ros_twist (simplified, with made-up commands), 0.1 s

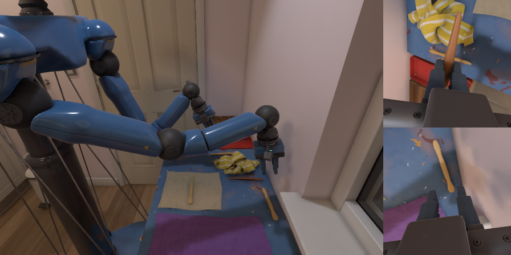R 725 -24 992, 17 0 -99, 98 -7 17, 30. L 524 223 1018, 42 0 -91, -91 0 -42, 13. Base. Camera 494 -612 1504, -7 87 -48, 100 6 -5

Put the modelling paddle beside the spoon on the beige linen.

right_twist: {linear: {x: 0.000, y: 0.001, z: -0.031}, angular: {x: 0.00, y: 0.00, z: 0.00}}
right_gripper: {position: 0.030}
left_twist: {linear: {x: -0.004, y: 0.000, z: -0.036}, angular: {x: 0.00, y: 0.00, z: 0.00}}
left_gripper: {position: 0.009}
cmd_vel: {linear: {x: 0.000, y: 0.000}, angular: {z: 0.00}}
